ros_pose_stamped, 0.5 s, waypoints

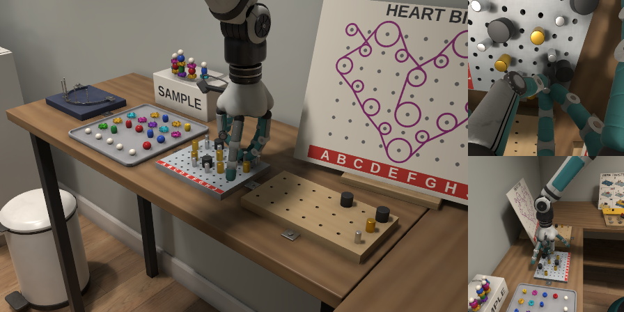R 678 15 845, 0 0 -100, 71 -70 0, 6, tips 0 -10 147, 102 -33 138, 7 9 146, -6 8 147, -103 -33 137. Base. Camera 53 -538 1280, 64 60 -47, 68 -73 -1
pose: {position: {x: 0.6780, y: 0.0147, z: 0.8449}, orientation: {x: 0.922, y: 0.388, z: -0.001, w: 0.001}}
gripper: {position: 0.0057}
thumb: {thumb_x: 0.0000, thumb_y: -0.0103, thumb_z: 0.1469}
index: {index_x: 0.1024, index_y: -0.0332, index_z: 0.1376}
middle: {middle_x: 0.0071, middle_y: 0.0092, middle_z: 0.1465}
ring: {ring_x: -0.0063, ring_y: 0.0085, ring_z: 0.1475}
little: {little_x: -0.1027, little_y: -0.0331, little_z: 0.1374}
base: {forward: 0.0000, left: 0.0000, turn_left: 0.000}

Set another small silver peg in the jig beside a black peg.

pose: {position: {x: 0.6783, y: 0.0147, z: 0.8375}, orientation: {x: 0.922, y: 0.388, z: 0.002, w: -0.001}}
gripper: {position: 0.0000}
thumb: {thumb_x: 0.0000, thumb_y: -0.0073, thumb_z: 0.1459}
index: {index_x: 0.1023, index_y: -0.0330, index_z: 0.1377}
middle: {middle_x: 0.0052, middle_y: 0.0074, middle_z: 0.1453}
ring: {ring_x: -0.0036, ring_y: 0.0047, ring_z: 0.1453}
little: {little_x: -0.1024, little_y: -0.0329, little_z: 0.1376}
base: {forward: -0.0007, left: -0.0004, turn_left: 0.000}
